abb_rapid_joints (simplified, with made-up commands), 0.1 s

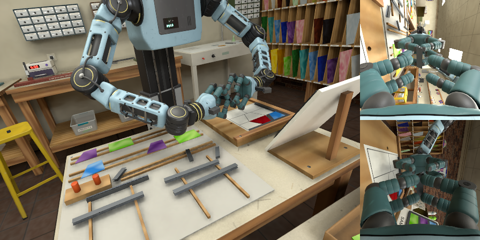R joints 15 42 -47 88 144 -59 -112, 391 -43 963, 0 100 1, 0 -1 100, 0, tips 19 -8 109, 19 8 109, -19 8 109, -19 -8 109. L joints 37 41 -79 88 -12 44 -127, 391 -28 964, 0 -100 0, 0 0 100, 22, tips 19 19 109, 19 -19 109, -19 -19 109, -19 19 109. Torso joints 797. Base. Camera 818 -554 1211, -74 52 -43, 62 77 -13
T_ROB_R: MoveAbsJ [14.9,41.8,-47.1,88.1,143.8,-58.6,-112.4], v10, fine, tool0;
T_ROB_R: g_MoveTo 0.2;
T_ROB_R: Set_thumb [18.6,-8.2,108.8];
T_ROB_R: Set_index [18.6,8.2,108.9];
T_ROB_R: Set_middle [-18.6,8.2,108.7];
T_ROB_R: Set_ring [-18.6,-8.2,108.6];
T_ROB_L: MoveAbsJ [37.2,40.8,-79.4,88.4,-12.0,43.5,-127.3], v10, fine, tool0;
T_ROB_L: g_MoveTo 21.5;
T_ROB_L: Set_thumb [18.6,19.1,108.8];
T_ROB_L: Set_index [18.6,-18.6,108.7];
T_ROB_L: Set_middle [-18.6,-18.6,108.7];
T_ROB_L: Set_ring [-18.6,18.6,108.7];
Set_torso [797.4];
Set_base [0.0,0.0,0.0];

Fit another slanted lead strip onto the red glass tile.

T_ROB_R: MoveAbsJ [14.8,41.8,-47.1,88.2,143.8,-58.5,-112.3], v10, fine, tool0;
T_ROB_R: g_MoveTo 0.0;
T_ROB_R: Set_thumb [18.6,-5.4,107.0];
T_ROB_R: Set_index [18.6,3.7,106.1];
T_ROB_R: Set_middle [-18.6,3.9,105.7];
T_ROB_R: Set_ring [-18.6,-4.0,106.2];
T_ROB_L: MoveAbsJ [37.3,40.3,-79.5,88.5,-12.1,42.9,-127.1], v20, fine, tool0;
T_ROB_L: g_MoveTo 22.1;
T_ROB_L: Set_thumb [18.6,18.6,108.8];
T_ROB_L: Set_index [18.6,-18.6,108.8];
T_ROB_L: Set_middle [-18.6,-18.6,108.8];
T_ROB_L: Set_ring [-18.6,18.7,108.8];
